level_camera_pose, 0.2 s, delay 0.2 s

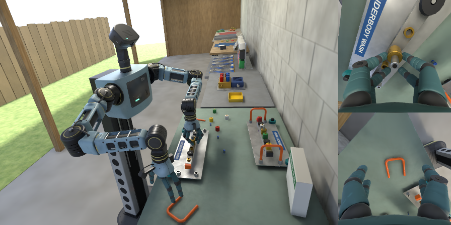R -86 588 598, 1 100 0, -63 0 77, 112, tips 18 -65 131, 19 65 131, -19 65 131, -19 -65 131. L 58 672 1010, 3 99 -10, 95 0 30, 25, tips 18 21 131, 19 -21 131, -19 -16 130, -19 16 130. Base. Camera 1607, -5 43 90, 99 12 0
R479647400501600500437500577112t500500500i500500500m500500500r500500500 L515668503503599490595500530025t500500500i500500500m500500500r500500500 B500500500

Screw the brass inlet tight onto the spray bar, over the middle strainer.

Rt500501500i500499500 L514668503503599490596500528008t500478490i500530485m500523489r500477489
